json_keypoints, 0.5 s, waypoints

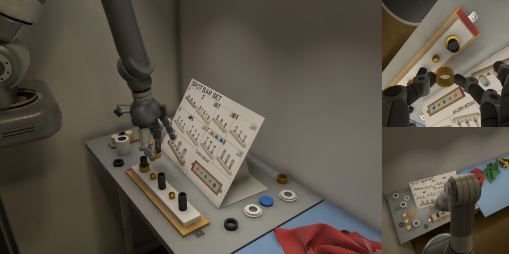R 418 -62 130, 11 -6 -99, 69 72 4, 29, tips 0 -28 176, 30 95 176, 0 25 178, -30 95 176. Camera 76 -922 664, 43 78 -45, 87 -49 -2
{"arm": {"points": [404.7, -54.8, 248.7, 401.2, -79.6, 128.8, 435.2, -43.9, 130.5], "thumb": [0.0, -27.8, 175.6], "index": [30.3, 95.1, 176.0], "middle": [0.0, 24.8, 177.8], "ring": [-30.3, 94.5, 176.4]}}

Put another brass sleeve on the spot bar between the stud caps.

{"arm": {"points": [391.8, -121.8, 241.7, 390.9, -145.4, 122.8, 415.5, -121.1, 122.8], "thumb": [0.0, -15.5, 171.7], "index": [30.3, 94.7, 176.2], "middle": [0.0, 6.7, 170.8], "ring": [-30.3, 94.5, 175.8]}}
